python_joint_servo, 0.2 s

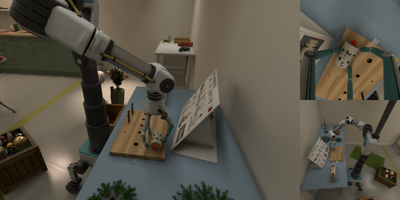R joints 82 52 -116 85 -94 57 26, 501 -290 26, 0 0 -100, -99 -17 0, 74, tips 0 -43 200, 38 21 200, -38 22 200. Torso joints 482. Base. Camera 649 -829 511, -26 85 -46, 95 30 1
arm.servo_j([1.424, 0.899, -2.030, 1.484, -1.632, 0.992, 0.459])
arm.gripper.move(0.074)
arm.move_thumb(0.000, -0.043, 0.200)
arm.move_index(0.038, 0.021, 0.200)
arm.move_middle(-0.038, 0.022, 0.200)
torso.move(0.482)
base.move(0.000, 0.000, 0.000)

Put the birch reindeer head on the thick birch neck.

arm.gripper.move(0.066)
arm.move_thumb(0.000, -0.038, 0.200)
arm.move_index(0.034, 0.020, 0.200)
arm.move_middle(-0.034, 0.019, 0.200)
